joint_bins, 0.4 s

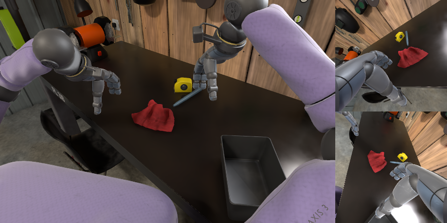R joints 133 46 -73 93 108 -101 35, 502 -219 1124, -28 2 -96, 88 39 -25, 83, tips 17 -11 104, 26 92 107, 7 92 107. L joints 122 17 -62 110 78 -116 85, 475 48 1080, 0 0 -100, -100 0 0, 83, tips 17 11 104, 26 -92 107, 7 -92 107. Torso joints 177. Camera 59 -247 1382, 77 22 -59, 25 -97 -4

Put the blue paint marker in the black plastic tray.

117 94 85 68 157 171 62 255 128 128 128 128 128 128 128 128 128 127 128 128 128 128 128 128 255 128 128 128 128 128 128 128 128 128 129
